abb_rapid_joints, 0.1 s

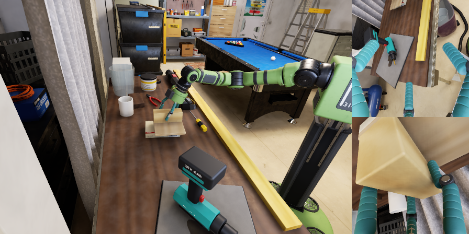R joints -20 67 43 75 55 -79 20, 346 -738 92, 29 -34 -90, 77 63 1, 63. L joints 76 31 -43 81 -60 89 -62, 495 34 335, -19 -85 -49, -92 33 -22, 102. Torso joints 687. Camera 1042 -301 581, -75 -41 -52, -51 86 5
T_ROB_R: MoveAbsJ [-19.5,67.4,43.3,75.1,54.6,-79.2,20.2], vmax, fine, tool0;
T_ROB_R: g_MoveTo 63.4;
T_ROB_L: MoveAbsJ [75.8,30.6,-42.9,80.6,-60.5,89.2,-62.0], vmax, fine, tool0;
T_ROB_L: g_MoveTo 102.0;
Set_torso [687.5];

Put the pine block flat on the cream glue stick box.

T_ROB_R: MoveAbsJ [-16.1,69.9,39.5,64.9,56.6,-74.3,15.5], vmax, fine, tool0;
T_ROB_R: g_MoveTo 33.2;
T_ROB_L: MoveAbsJ [75.7,30.7,-42.7,80.7,-60.3,89.3,-62.0], vmax, fine, tool0;
